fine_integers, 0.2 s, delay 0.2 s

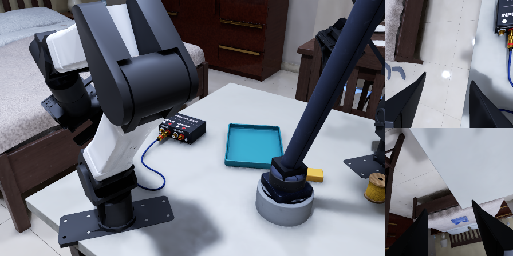R 325 -322 112, 49 30 -82, -44 89 6, 75. L 306 299 99, 58 -10 -81, -72 -51 -46, 75. Camera -409 287 442, 84 -23 -50, -28 -96 -1
32467,-32247,11186,-5599,24908,2612,7500,30578,29874,9851,-24046,14136,-8542,7500

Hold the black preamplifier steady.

31495,-27130,12059,-6669,25039,2438,7500,30400,29195,10834,-20840,19055,-7714,3284
